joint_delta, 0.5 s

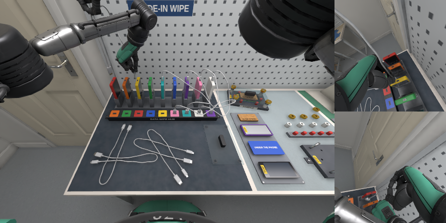R joints 119 -10 -83 43 100 -63 7, 554 213 412, 9 12 -99, 63 76 15, 0, tips 17 38 107, 20 52 108, 6 45 64, -10 42 58, -22 41 52. L joints 102 17 -92 61 68 -108 137, 620 149 209, 19 -12 -97, 6 -99 14, 0, tips 15 -39 125, 16 -53 126, 6 -45 63, -10 -43 56, -22 -42 51. Torso joints 285. Base. Head 0 43. Camera 118 0 488, 67 0 -74, 0 -100 0

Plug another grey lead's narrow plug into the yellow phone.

R500501500501500500500501t501504498i500497498m500500500r500499500l500500500 L497482501468501496501500t501484495i502516494m500501501r500500500l501500500 B500500500
